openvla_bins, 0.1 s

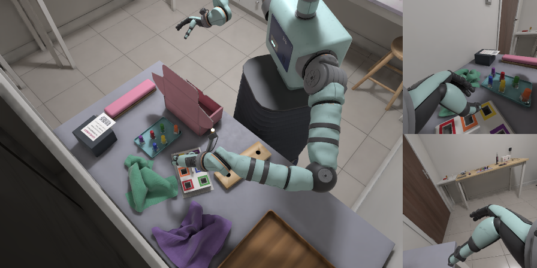R -90 -474 1253, -74 64 22, -41 -68 61, 81, tips 13 -10 103, 18 89 104, 3 90 105. L -67 80 974, -20 -8 98, 96 -23 17, 25, tips 12 -21 104, 18 -58 106, 3 -58 105. Base. Camera 988, 3 -51 -86

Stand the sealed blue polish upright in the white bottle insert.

128 128 128 128 128 128 255 128 128 128 128 128 128 128 128 128 112 122 131 126 136 139 79 128 128 128 128 128 128 128 128 128 128 128 128
